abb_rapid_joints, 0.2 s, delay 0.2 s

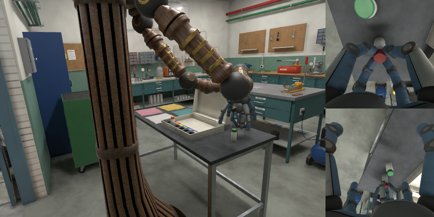R joints 34 43 -89 99 43 -97 -29, 587 -32 210, 0 0 -100, 0 100 0, 195, tips 0 -110 179, 109 0 179, 0 109 179, -109 0 179. L joints -38 35 56 63 -29 -85 -36, 729 155 89, 0 1 -100, -90 44 0, 25, tips 0 23 178, 23 0 179, 0 -22 178, -22 -1 179. Torso joints 623. Base. Camera -19 -1036 590, 15 95 -26, 98 -17 -5
T_ROB_R: MoveAbsJ [34.3,42.8,-88.8,98.8,43.1,-97.3,-29.2], vmax, fine, tool0;
T_ROB_R: g_MoveTo 195.4;
T_ROB_R: Set_thumb [0.0,-109.6,178.9];
T_ROB_R: Set_index [109.4,0.0,179.0];
T_ROB_R: Set_middle [0.0,109.4,179.0];
T_ROB_R: Set_ring [-109.4,0.0,179.0];
T_ROB_L: MoveAbsJ [-37.9,34.9,56.4,63.3,-28.8,-84.6,-36.2], vmax, fine, tool0;
T_ROB_L: g_MoveTo 24.9;
T_ROB_L: Set_thumb [0.0,23.0,178.4];
T_ROB_L: Set_index [22.7,0.0,178.7];
T_ROB_L: Set_middle [0.3,-21.5,178.2];
T_ROB_L: Set_ring [-21.7,-0.7,178.6];
Set_torso [622.8];
Set_base [0.0,0.0,0.0];

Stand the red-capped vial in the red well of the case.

T_ROB_R: MoveAbsJ [34.3,42.8,-88.8,98.9,43.1,-97.3,-29.1], vmax, fine, tool0;
T_ROB_L: MoveAbsJ [-39.4,34.7,56.0,68.4,-28.4,-89.1,-36.9], vmax, fine, tool0;
T_ROB_L: g_MoveTo 10.5;
T_ROB_L: Set_thumb [0.0,11.3,172.0];
T_ROB_L: Set_index [3.9,0.0,168.6];
T_ROB_L: Set_middle [0.1,-4.7,169.1];
T_ROB_L: Set_ring [-3.2,-0.3,168.5];
